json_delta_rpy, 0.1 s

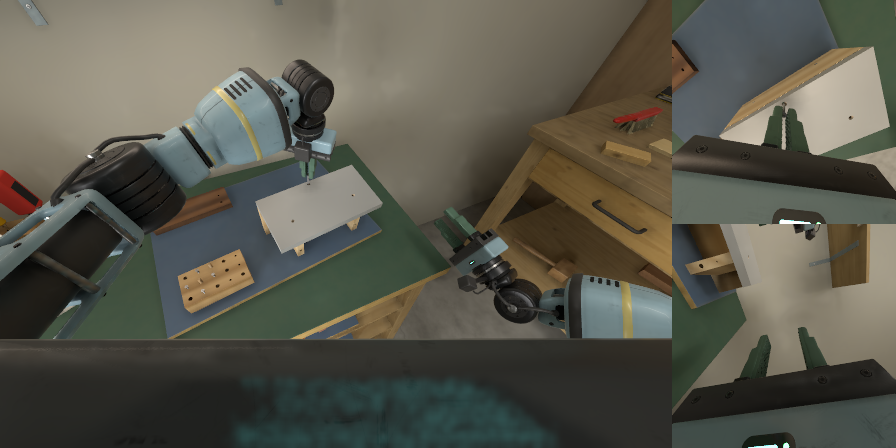R 471 -249 153, 84 51 19, -17 -9 98, 40. L 588 67 195, 16 9 -98, -23 -97 -12, 7. Base. Head 0 50. Camera 97 0 583, 64 0 -77, 0 -100 0

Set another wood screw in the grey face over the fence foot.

{"left": {"position": {"x": 0.9, "y": 0.5, "z": -4.7}}}
